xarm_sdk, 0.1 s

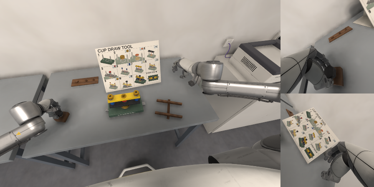R 609 -345 1041, 36 -8 -93, 86 40 30, 36, tips 14 24 134, 26 76 136, 7 77 135, -11 43 72. L 552 399 915, 0 1 -100, -98 -20 0, 39, tips 14 -21 134, 26 -77 136, 7 -76 135, -11 -43 69. Base. Camera 127 -14 1554, 59 -12 -80, -20 -98 0
right.set_servo_cartesian([608.6, -345.2, 1041.4, 162.0, 12.4, 110.9])
right.set_gripper_position(294)
right.move_thumb(14.3, 24.3, 133.9)
right.move_index(25.9, 76.1, 135.8)
right.move_middle(6.6, 76.6, 135.3)
right.move_ring(-10.7, 43.5, 71.7)
left.set_servo_cartesian([552.1, 399.3, 914.7, -180.0, 0.4, -78.5])
left.set_gripper_position(319)
left.move_thumb(13.8, -21.4, 134.0)
left.move_index(25.7, -76.9, 135.6)
left.move_middle(7.1, -76.2, 135.3)
left.move_ring(-10.6, -43.3, 68.9)
base.move(0.0, 0.0, 0.0)

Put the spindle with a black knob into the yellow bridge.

right.set_servo_cartesian([608.5, -345.3, 1041.4, 162.2, 12.4, 111.0])
right.set_gripper_position(293)
right.move_thumb(14.4, 24.3, 133.9)
right.move_index(25.8, 76.9, 135.8)
right.move_middle(7.0, 77.2, 135.3)
right.move_ring(-10.7, 43.7, 71.2)
left.set_servo_cartesian([552.1, 399.5, 924.4, -180.0, 0.4, -78.5])
left.set_gripper_position(192)
left.move_thumb(15.2, -39.7, 130.5)
left.move_index(24.8, -66.7, 133.1)
left.move_middle(6.0, -68.6, 132.8)
left.move_ring(-10.6, -43.3, 65.9)
base.move(0.1, 0.1, 0.0)
